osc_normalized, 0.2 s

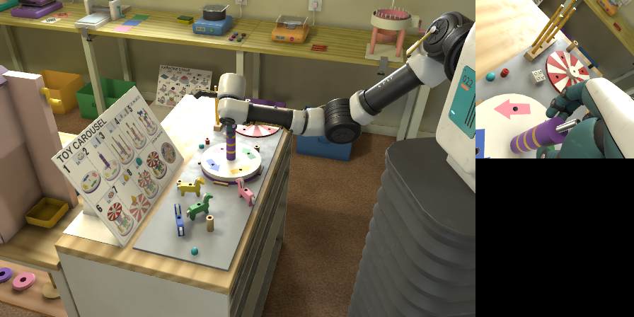R 456 -514 952, 0 0 -100, -20 -98 0, 36, tips 16 21 124, 24 73 125, 6 72 125, -10 40 66, -21 39 59. Base. Camera 559 622 1652, -9 -81 -58, -99 11 0

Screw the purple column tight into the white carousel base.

[-0.001, -0.005, -0.001, 0.000, 0.003, 0.651, 0.24, 0.000, 0.000, 0.000, 0.000, 0.000, 0.000, 0.000, 0.000, 0.000, 0.000, 0.000, 0.000, 0.000, 0.000, 0.000, 0.000, 0.000, 0.000]
